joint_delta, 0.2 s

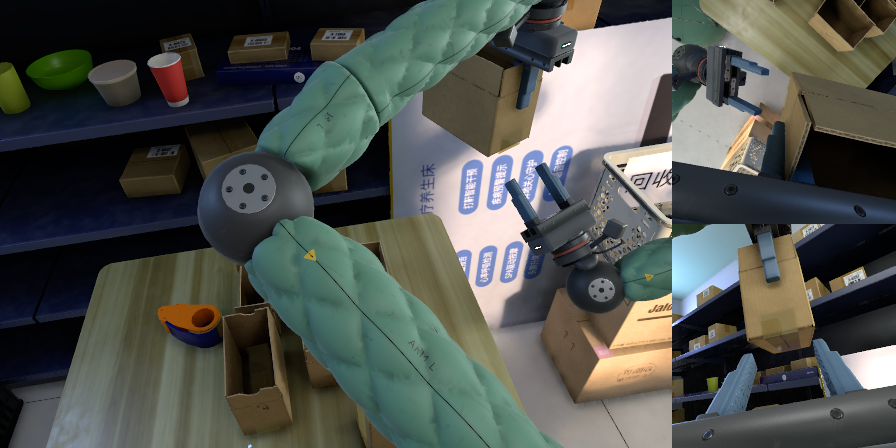R joints 98 7 -110 109 -43 -80 124, 700 307 445, 63 53 57, 64 -77 0, 62. L joints 129 52 -106 98 115 -102 -6, 737 337 575, 1 0 -100, 77 64 0, 2. Torso joints 648. Camera 25 492 979, 70 17 -69, 15 -99 -9

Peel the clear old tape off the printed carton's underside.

R499501501500500500501500 L499498500498501499501498
